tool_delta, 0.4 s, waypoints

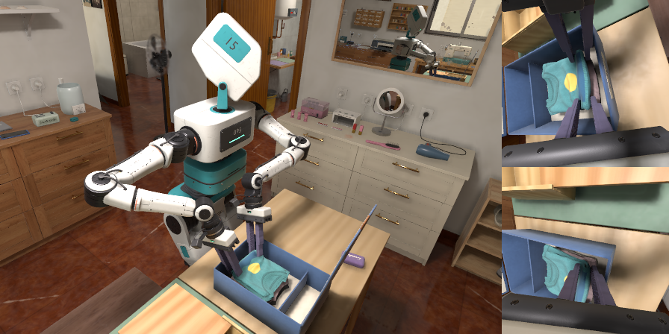R -2 844 756, 40 91 -9, -72 38 58, 26. L 71 843 846, 11 89 -44, -72 37 58, 26. Base. Camera 924, 3 50 87, 100 -6 0

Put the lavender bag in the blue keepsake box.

R487478433472500505500 L518479434474500493500 B500500500
